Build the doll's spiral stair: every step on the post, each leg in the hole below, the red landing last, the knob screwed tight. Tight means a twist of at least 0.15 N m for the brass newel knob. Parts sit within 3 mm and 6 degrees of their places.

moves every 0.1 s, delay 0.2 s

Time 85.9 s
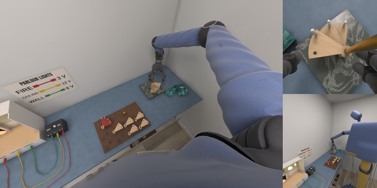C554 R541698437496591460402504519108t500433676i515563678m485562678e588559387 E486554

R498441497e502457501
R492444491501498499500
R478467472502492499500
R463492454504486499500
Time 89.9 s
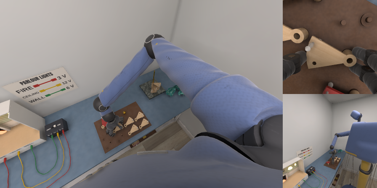C554 R454722327503600503439504421080t500446677i515549678m485548678e521580383 E486554

Rt500510499i500490499m500491499
hold
hold
R500493499i500490499
R500485499
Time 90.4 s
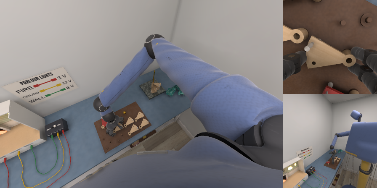C554 R454722327503600503439504421077t500447676i515548678m485546678e521580383 E486554

R499477499
R500471500
R503464504e506472506
R509458511500501500500e515466508
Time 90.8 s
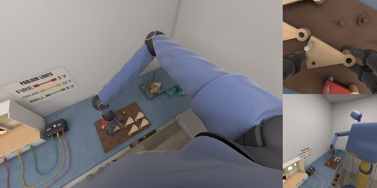C554 R454714327502600504439504421077t500447676i515547678m485545678e522574384 E486554

R520459527500504500500e535463512
R531462542500507500500e555464514
R539464553500509499500e565462513
R541465555500509499500e566464508
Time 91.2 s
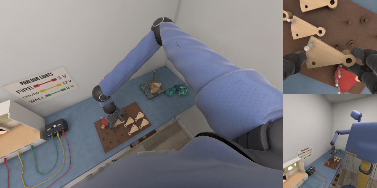C554 R462698338502600504435504424077t500447676i515547678m485545678e535559389 E486554

R539466554500508499500
R538465553500508499500
R538465553500509499500e564468497
R539465553500509500500e561468493
